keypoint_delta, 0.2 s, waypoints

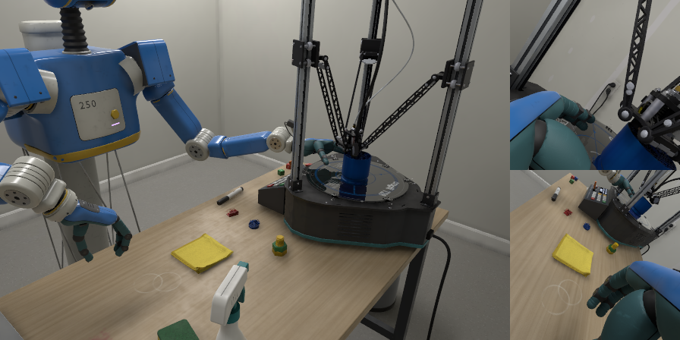R -315 497 668, 0 100 0, 86 0 50, 42, tips 15 18 124, 21 75 126, 4 76 125. L 275 450 1096, 48 17 -86, -87 0 -49, 96, tips 15 12 123, 21 -105 124, 4 -106 125. Base. Camera 644, 1 41 91, 100 -2 0

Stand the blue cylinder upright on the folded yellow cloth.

R500500500495500498503500503t500500500i500500500m500500500 L518499467500501501500501501t500501500i500499500m500500500 B500500500
